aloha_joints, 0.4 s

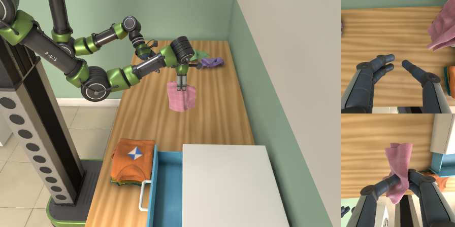R joints -19 27 83 37 -93 117, 591 29 1065, 0 0 -100, 1 -100 0, 0, tips 0 -4 141, 12 8 145, -12 8 145. L joints 9 -14 126 43 -90 70, 473 196 1055, 56 0 -83, -10 -99 -7, 15, tips 0 17 145, 12 -16 146, -12 -16 146. Torso joints 784. Base. Camera 582 -915 1765, -3 74 -67, 100 3 -1
[0.158, -0.251, 2.202, 0.755, -1.577, 1.226, 0.12, 0.000, 0.017, 0.145, 0.012, -0.016, 0.146, -0.012, -0.016, 0.146, -0.338, 0.470, 1.448, 0.652, -1.630, 2.038, 0.00, 0.000, -0.004, 0.141, 0.012, 0.008, 0.145, -0.012, 0.008, 0.145, 0.784, 0.000, 0.000, 0.000]

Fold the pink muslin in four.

[0.157, -0.255, 2.200, 0.754, -1.572, 1.223, 0.12, 0.000, 0.017, 0.145, 0.012, -0.016, 0.146, -0.012, -0.016, 0.146, -0.327, 0.459, 1.464, 0.651, -1.633, 2.044, 0.00, 0.000, 0.008, 0.135, 0.012, -0.007, 0.138, -0.012, -0.007, 0.138, 0.788, 0.000, 0.000, 0.000]
